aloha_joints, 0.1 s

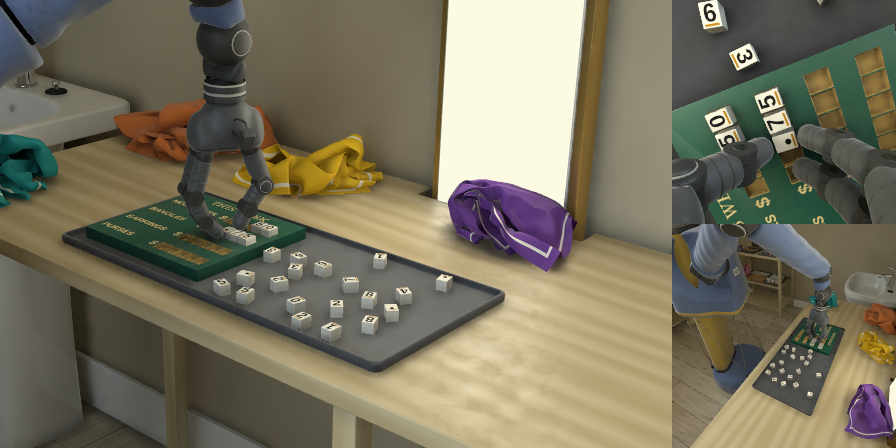R joints -43 136 28 120 -53 15 22, 649 -371 48, 0 0 -100, -66 75 0, 18, tips 0 -21 177, 15 21 179, -15 19 178. Torso joints 577. Base. Camera -769 -947 629, 90 26 -36, 29 -96 2
[-0.756, 2.366, 0.496, 2.103, -0.934, 0.264, 0.381, 0.12, 0.000, -0.021, 0.177, 0.015, 0.021, 0.179, -0.015, 0.019, 0.178, 0.577, 0.000, 0.000, 0.000]

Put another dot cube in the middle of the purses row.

[-0.756, 2.367, 0.496, 2.103, -0.934, 0.264, 0.381, 0.15, 0.000, -0.023, 0.177, 0.015, 0.023, 0.178, -0.015, 0.021, 0.178, 0.577, 0.000, 0.000, 0.000]
